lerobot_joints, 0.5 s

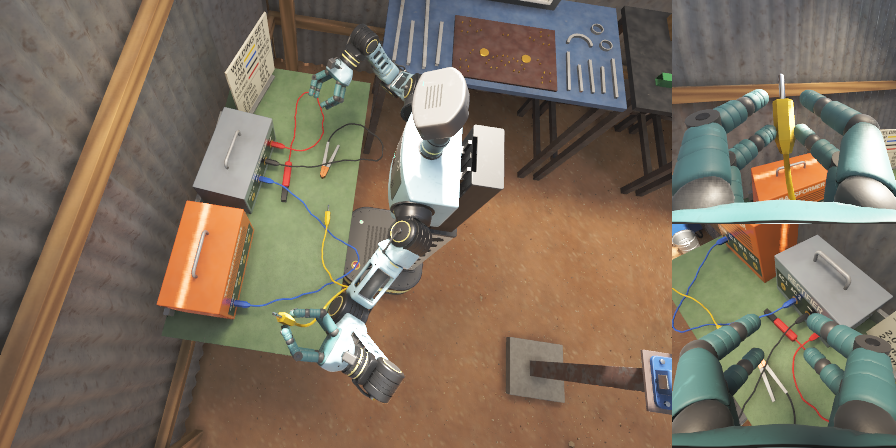R joints 10 39 25 144 86 -97 85, 386 -204 1157, 51 61 -60, 77 -64 0, 40, tips 19 -28 131, 19 28 131, -19 28 131, -19 -28 131. L joints 47 46 62 106 89 -100 75, 331 515 1431, 90 -36 24, -38 -93 0, 27, tips 19 21 131, 19 -21 131, -19 -14 129, -19 17 131. Torso joints 738. Base. Camera 278 550 2204, 0 -31 -95, -99 -14 5
{"right_j1.pos": 10.3, "right_j2.pos": 39.4, "right_j3.pos": 24.9, "right_j4.pos": 143.7, "right_j5.pos": 86.3, "right_j6.pos": -97.1, "right_j7.pos": 84.5, "right_grip.pos": 36, "right_thumb_x.pos": 18.6, "right_thumb_y.pos": -27.9, "right_thumb_z.pos": 130.9, "right_index_x.pos": 18.6, "right_index_y.pos": 28.0, "right_index_z.pos": 131.1, "right_middle_x.pos": -18.6, "right_middle_y.pos": 27.6, "right_middle_z.pos": 131.1, "right_ring_x.pos": -18.6, "right_ring_y.pos": -28.1, "right_ring_z.pos": 131.0, "left_j1.pos": 46.6, "left_j2.pos": 46.3, "left_j3.pos": 62.4, "left_j4.pos": 105.9, "left_j5.pos": 88.5, "left_j6.pos": -100.4, "left_j7.pos": 74.8, "left_grip.pos": 24, "left_thumb_x.pos": 18.6, "left_thumb_y.pos": 21.4, "left_thumb_z.pos": 131.0, "left_index_x.pos": 18.6, "left_index_y.pos": -21.4, "left_index_z.pos": 130.9, "left_middle_x.pos": -18.6, "left_middle_y.pos": -14.3, "left_middle_z.pos": 128.7, "left_ring_x.pos": -18.6, "left_ring_y.pos": 16.9, "left_ring_z.pos": 130.5, "t1.pos": 738.0, "forward.pos": 0.0, "left.pos": 0.0, "turn_left.pos": 0.0}

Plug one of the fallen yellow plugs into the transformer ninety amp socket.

{"right_j1.pos": 10.0, "right_j2.pos": 39.2, "right_j3.pos": 24.9, "right_j4.pos": 143.7, "right_j5.pos": 86.1, "right_j6.pos": -97.1, "right_j7.pos": 84.3, "right_grip.pos": 36, "right_thumb_x.pos": 18.6, "right_thumb_y.pos": -28.0, "right_thumb_z.pos": 130.9, "right_index_x.pos": 18.6, "right_index_y.pos": 28.2, "right_index_z.pos": 131.1, "right_middle_x.pos": -18.6, "right_middle_y.pos": 27.8, "right_middle_z.pos": 131.1, "right_ring_x.pos": -18.6, "right_ring_y.pos": -28.3, "right_ring_z.pos": 131.0, "left_j1.pos": 29.2, "left_j2.pos": 48.6, "left_j3.pos": 67.9, "left_j4.pos": 91.2, "left_j5.pos": 89.4, "left_j6.pos": -100.8, "left_j7.pos": 55.7, "left_grip.pos": 24, "left_thumb_x.pos": 18.6, "left_thumb_y.pos": 21.3, "left_thumb_z.pos": 131.1, "left_index_x.pos": 18.6, "left_index_y.pos": -21.1, "left_index_z.pos": 131.0, "left_middle_x.pos": -18.6, "left_middle_y.pos": 8.1, "left_middle_z.pos": 117.5, "left_ring_x.pos": -18.6, "left_ring_y.pos": -6.0, "left_ring_z.pos": 119.6, "t1.pos": 738.9, "forward.pos": -0.1, "left.pos": -0.1, "turn_left.pos": 0.0}
